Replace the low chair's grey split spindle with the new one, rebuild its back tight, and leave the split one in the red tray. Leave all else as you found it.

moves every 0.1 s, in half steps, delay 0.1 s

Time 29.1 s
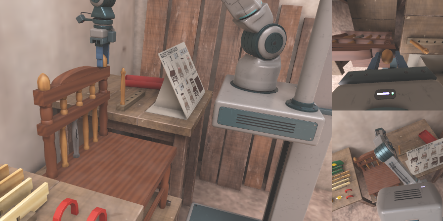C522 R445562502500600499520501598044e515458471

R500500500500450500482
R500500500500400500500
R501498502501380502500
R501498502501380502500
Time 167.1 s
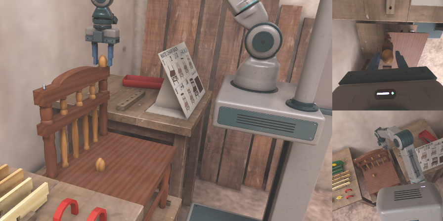C522 R445561502501600499598499480044e520455505

R500500500500382500500
R500500500500382500500
R500500500500390500500
R500500500500430500500
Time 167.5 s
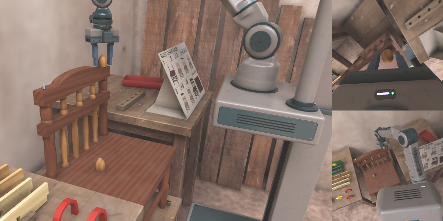C522 R445561502501600500569499572044e520458513

R500500500500474500500
hold
R500500500
R500500500500510500482
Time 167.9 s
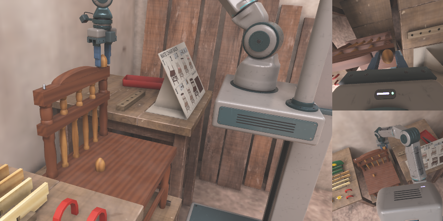C522 R445561502501600500543500590044e520459515

R500500500500550500500
R500500500500594500500
R500500500500616500500
R500500500500620500495
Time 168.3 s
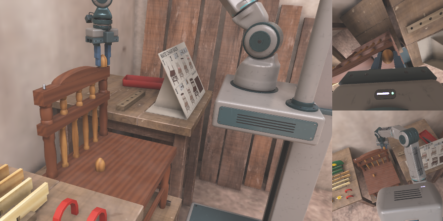C522 R445561502501600500573499569031e520458512

R500500500500620500500
R500500500500620500500
R500500500500618500500
R500500500500618500500
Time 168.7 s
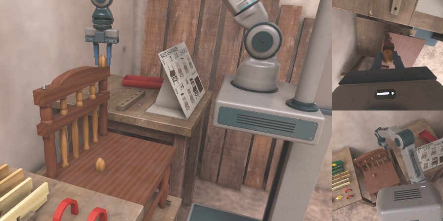C522 R445561502501600499599499486031e519456505

R500500500502620499500
R500500500502620499500
R500500500500620500500
R500500500500618500500
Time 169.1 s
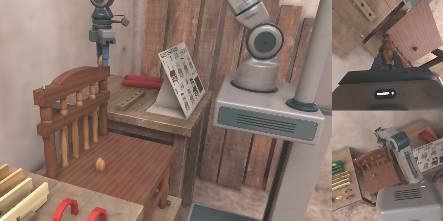C522 R445562502501600499560499420031e519455497

R500500500500618500500
R500500500500620500500
R500500500500620500500
R500500500500620500500
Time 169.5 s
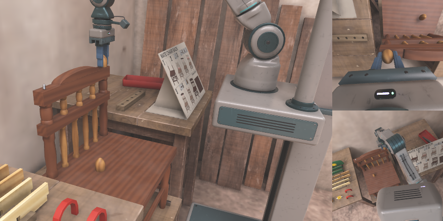C522 R445562502501600499465499406031e518454489

R500500500500620500500
R500500500502618499500
R500500500502618499500e492510455
R500500500500620500500
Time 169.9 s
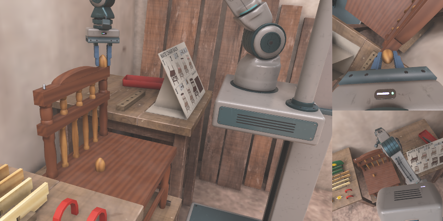C522 R445562502501600499409500459031e516455482

R500500500500620500500
R500500500500618500500
R500500500500618500500
R500500500500620500500
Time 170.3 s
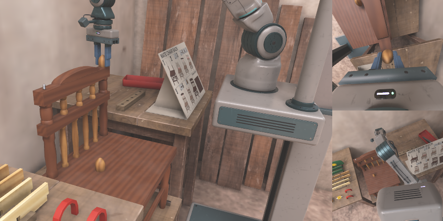C522 R445562502501600499416501555031e515458473

R500500500500620500500
R500500500500602500507
R502500499500520500500
R502500499500432500513
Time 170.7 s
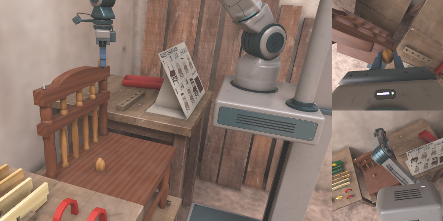C522 R445562502500600499478501598031e513461466

R500500500500388500500
R499500503500380500500
R501500502500380500500
R500498500500380500500
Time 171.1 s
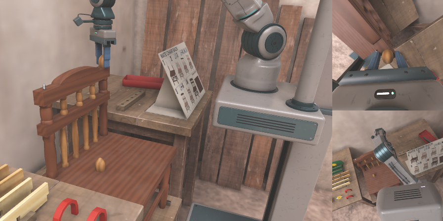C522 R445562502501600499428501569044e515458472

R502500499500380500500
R500500500500380500500
R501500502500380500500
R500498500500382500500
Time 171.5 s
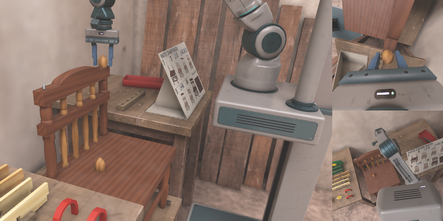C522 R445562502501600499400501497044e516456480

R500500500500382500500
R500500500500380500500
R500500500500380500500
R500500500500382500500
